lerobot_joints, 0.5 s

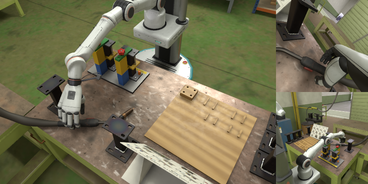R joints -2 68 37 7 45 -49, 937 84 51, 6 -7 -100, 89 45 3, 66, tips 21 23 177, 30 110 178, 6 110 178, -18 111 173, -39 114 155. Torso joints 342. Base. Camera 1265 733 981, -52 -40 -76, -56 82 -5
{"j1.pos": -1.7, "j2.pos": 68.4, "j3.pos": 36.8, "j4.pos": 6.6, "j5.pos": 45.2, "j6.pos": -48.8, "grip.pos": 48, "thumb_x.pos": 20.8, "thumb_y.pos": 23.1, "thumb_z.pos": 176.6, "index_x.pos": 30.0, "index_y.pos": 110.2, "index_z.pos": 177.9, "middle_x.pos": 5.9, "middle_y.pos": 110.2, "middle_z.pos": 177.8, "ring_x.pos": -17.6, "ring_y.pos": 110.5, "ring_z.pos": 172.8, "little_x.pos": -38.8, "little_y.pos": 113.9, "little_z.pos": 155.5, "t1.pos": 341.8, "forward.pos": 0.0, "left.pos": 0.0, "turn_left.pos": 0.0}

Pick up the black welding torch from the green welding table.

{"j1.pos": -2.1, "j2.pos": 74.9, "j3.pos": 29.4, "j4.pos": 5.6, "j5.pos": 45.6, "j6.pos": -48.5, "grip.pos": 48, "thumb_x.pos": 20.9, "thumb_y.pos": 22.9, "thumb_z.pos": 176.6, "index_x.pos": 30.0, "index_y.pos": 110.3, "index_z.pos": 177.9, "middle_x.pos": 6.0, "middle_y.pos": 110.2, "middle_z.pos": 177.7, "ring_x.pos": -17.6, "ring_y.pos": 110.6, "ring_z.pos": 172.8, "little_x.pos": -38.8, "little_y.pos": 114.0, "little_z.pos": 155.5, "t1.pos": 341.9, "forward.pos": 0.2, "left.pos": -0.1, "turn_left.pos": 0.0}
